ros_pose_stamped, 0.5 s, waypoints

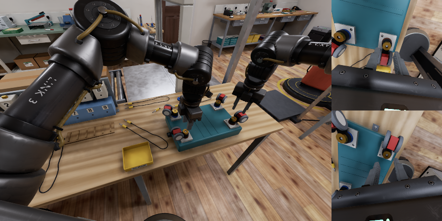R 628 -262 174, 0 0 -100, -49 -87 0, 35. L 507 -21 161, 0 0 -100, -91 -42 0, 35. Base. Camera 131 13 602, 70 11 -70, 16 -99 0
right_pose: {position: {x: 0.6278, y: -0.2622, z: 0.1742}, orientation: {x: -0.968, y: 0.251, z: 0.000, w: 0.002}}
right_gripper: {position: 0.0348}
left_pose: {position: {x: 0.5067, y: -0.0212, z: 0.1610}, orientation: {x: -0.843, y: 0.538, z: 0.001, w: 0.001}}
left_gripper: {position: 0.0348}
base: {forward: 0.0000, left: 0.0000, turn_left: 0.000}

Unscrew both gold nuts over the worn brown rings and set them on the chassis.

right_pose: {position: {x: 0.6282, y: -0.2626, z: 0.1557}, orientation: {x: -0.851, y: 0.525, z: -0.001, w: 0.002}}
left_pose: {position: {x: 0.5067, y: -0.0206, z: 0.1561}, orientation: {x: -0.843, y: 0.538, z: 0.001, w: 0.001}}
base: {forward: -0.0001, left: 0.0000, turn_left: 0.000}
